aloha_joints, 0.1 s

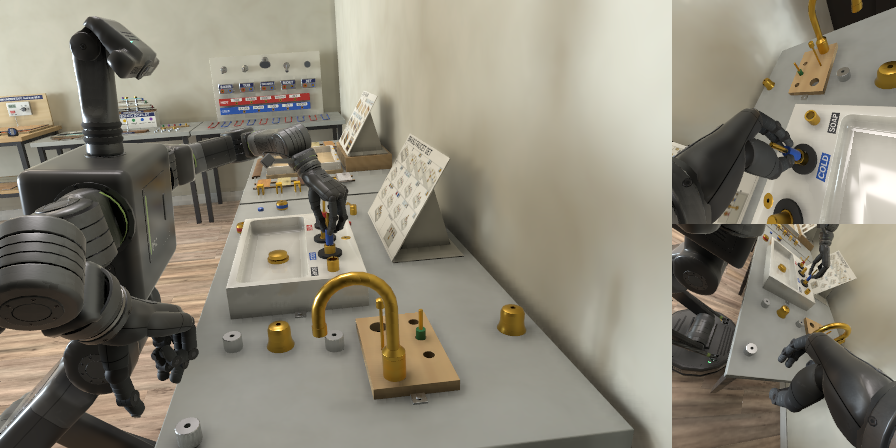R joints 103 125 -78 124 131 -91 -62, 177 -423 178, 1 1 -100, 39 92 1, 42, tips 15 18 124, 24 76 125, 6 76 125, -10 40 66, -22 39 60. L joints 93 62 -79 126 82 -61 21, 421 155 143, 1 -2 -100, -70 71 -2, 9, tips 15 -34 124, 24 -58 125, 5 -59 125, -10 -43 56, -22 -42 51. Torso joints 241. Base. Camera 361 -895 519, 7 94 -33, 99 -10 -6
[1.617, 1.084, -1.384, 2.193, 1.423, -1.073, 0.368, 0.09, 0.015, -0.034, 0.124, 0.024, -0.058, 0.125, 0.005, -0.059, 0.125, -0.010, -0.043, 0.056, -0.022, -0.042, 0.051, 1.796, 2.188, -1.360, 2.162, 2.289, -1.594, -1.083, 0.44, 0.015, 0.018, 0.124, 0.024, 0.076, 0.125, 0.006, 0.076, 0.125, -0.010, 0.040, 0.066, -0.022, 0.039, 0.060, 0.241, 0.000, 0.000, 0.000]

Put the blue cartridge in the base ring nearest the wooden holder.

[1.611, 1.084, -1.388, 2.193, 1.417, -1.070, 0.368, 0.00, 0.016, -0.051, 0.119, 0.021, -0.048, 0.121, 0.005, -0.051, 0.121, -0.010, -0.043, 0.056, -0.021, -0.041, 0.051, 1.796, 2.188, -1.361, 2.162, 2.289, -1.594, -1.083, 0.44, 0.015, 0.019, 0.124, 0.023, 0.075, 0.125, 0.006, 0.076, 0.125, -0.010, 0.040, 0.066, -0.021, 0.039, 0.060, 0.241, 0.000, 0.000, 0.000]
